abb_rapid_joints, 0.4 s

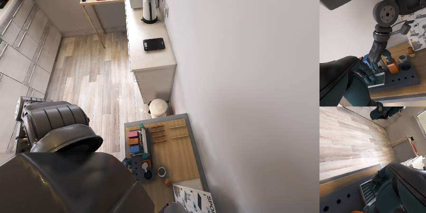R joints -30 21 -79 124 -34 -64 -20, 15 85 161, 32 -13 -94, 1 99 -13, 40, tips 15 19 124, 24 74 125, 6 75 125, -10 40 67. L joints -41 56 -108 121 -102 -98 112, -150 163 244, 19 -9 -98, -97 11 -20, 52, tips 15 -13 125, 23 -81 126, 7 -80 125, -10 -40 66. Torso joints 708. Base. Camera 197 45 888, 25 30 -92, 77 -64 0
T_ROB_R: MoveAbsJ [-29.9,21.2,-79.2,124.3,-34.4,-63.8,-19.7], vmax, fine, tool0;
T_ROB_R: g_MoveTo 40.0;
T_ROB_R: Set_thumb [15.0,19.5,124.2];
T_ROB_R: Set_index [23.6,74.3,125.4];
T_ROB_R: Set_middle [6.2,74.7,125.2];
T_ROB_R: Set_ring [-10.0,40.1,66.6];
T_ROB_L: MoveAbsJ [-40.8,56.2,-108.4,120.5,-101.9,-98.1,111.9], vmax, fine, tool0;
T_ROB_L: g_MoveTo 52.0;
T_ROB_L: Set_thumb [14.8,-13.4,124.6];
T_ROB_L: Set_index [23.4,-80.5,125.6];
T_ROB_L: Set_middle [6.6,-80.3,125.0];
T_ROB_L: Set_ring [-9.8,-40.2,66.0];
Set_torso [707.9];
Set_base [0.0,0.0,0.0];

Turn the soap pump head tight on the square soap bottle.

T_ROB_R: MoveAbsJ [-19.3,20.8,-76.8,127.2,-2.3,-70.8,-37.8], vmax, fine, tool0;
T_ROB_R: Set_thumb [15.2,19.0,124.3];
T_ROB_R: Set_index [23.6,74.9,125.6];
T_ROB_R: Set_middle [6.1,75.0,125.8];
T_ROB_R: Set_ring [-10.0,40.4,66.2];
T_ROB_L: g_MoveTo 52.3;
T_ROB_L: Set_middle [6.5,-79.6,124.7];
T_ROB_L: Set_ring [-9.8,-40.2,65.8];
Set_base [0.1,0.1,0.0];
